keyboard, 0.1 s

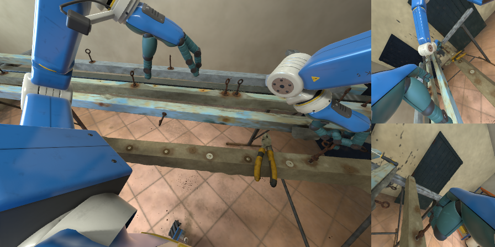R 373 301 213, 31 94 -13, 74 -33 -59, 0, tips 21 44 80, 16 53 126, 6 44 74. L -34 167 332, 8 98 18, -100 9 -2, 96, tips 15 13 123, 21 -106 124, 4 -107 125. Camera 1509, 0 72 69, 100 0 0

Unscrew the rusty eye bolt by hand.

R> a8 s5
